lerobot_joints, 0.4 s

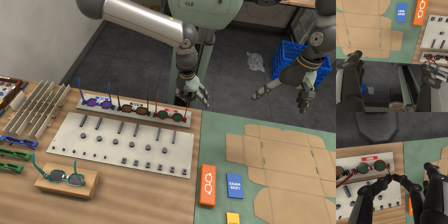R joints 94 19 -105 116 -66 1 98, 387 10 149, -8 17 -98, 3 98 17, 0, tips 0 -8 143, 23 78 145, 0 7 146, -23 82 144. L joints 138 46 -131 113 -75 27 -121, 486 291 327, 0 0 -100, 0 -100 0, 126, tips 0 76 145, 23 -74 147, 0 -74 147, -23 -74 147. Torso joints 780. Base. Camera 991 -34 815, -61 -4 -79, -16 98 8
{"right_j1.pos": 94.1, "right_j2.pos": 18.8, "right_j3.pos": -104.7, "right_j4.pos": 115.9, "right_j5.pos": -65.8, "right_j6.pos": 1.1, "right_j7.pos": 97.8, "right_grip.pos": 0, "right_thumb_x.pos": 0.0, "right_thumb_y.pos": -7.8, "right_thumb_z.pos": 143.2, "right_index_x.pos": 23.0, "right_index_y.pos": 77.7, "right_index_z.pos": 144.7, "right_middle_x.pos": 0.0, "right_middle_y.pos": 6.7, "right_middle_z.pos": 145.9, "right_ring_x.pos": -23.0, "right_ring_y.pos": 82.1, "right_ring_z.pos": 143.8, "left_j1.pos": 137.5, "left_j2.pos": 46.4, "left_j3.pos": -131.0, "left_j4.pos": 112.9, "left_j5.pos": -74.8, "left_j6.pos": 26.9, "left_j7.pos": -121.4, "left_grip.pos": 100, "left_thumb_x.pos": 0.0, "left_thumb_y.pos": 75.7, "left_thumb_z.pos": 144.9, "left_index_x.pos": 23.0, "left_index_y.pos": -74.0, "left_index_z.pos": 146.6, "left_middle_x.pos": 0.0, "left_middle_y.pos": -74.0, "left_middle_z.pos": 146.6, "left_ring_x.pos": -23.0, "left_ring_y.pos": -74.0, "left_ring_z.pos": 146.6, "t1.pos": 780.1, "forward.pos": 0.0, "left.pos": 0.0, "turn_left.pos": 0.0}

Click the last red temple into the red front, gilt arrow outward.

{"right_j1.pos": 93.1, "right_j2.pos": 18.5, "right_j3.pos": -105.5, "right_j4.pos": 115.0, "right_j5.pos": -65.3, "right_j6.pos": 0.2, "right_j7.pos": 97.0, "right_grip.pos": 0, "right_thumb_x.pos": 0.0, "right_thumb_y.pos": 16.2, "right_thumb_z.pos": 128.7, "right_index_x.pos": 23.0, "right_index_y.pos": 77.3, "right_index_z.pos": 144.9, "right_middle_x.pos": 0.0, "right_middle_y.pos": -32.4, "right_middle_z.pos": 116.9, "right_ring_x.pos": -23.0, "right_ring_y.pos": 81.8, "right_ring_z.pos": 144.0, "left_j1.pos": 137.3, "left_j2.pos": 46.1, "left_j3.pos": -131.0, "left_j4.pos": 112.5, "left_j5.pos": -74.7, "left_j6.pos": 27.0, "left_j7.pos": -121.6, "left_grip.pos": 100, "left_thumb_x.pos": 0.0, "left_thumb_y.pos": 75.7, "left_thumb_z.pos": 144.9, "left_index_x.pos": 23.0, "left_index_y.pos": -74.0, "left_index_z.pos": 146.6, "left_middle_x.pos": 0.0, "left_middle_y.pos": -74.0, "left_middle_z.pos": 146.6, "left_ring_x.pos": -23.0, "left_ring_y.pos": -74.0, "left_ring_z.pos": 146.6, "t1.pos": 779.6, "forward.pos": 0.0, "left.pos": 0.1, "turn_left.pos": 0.0}
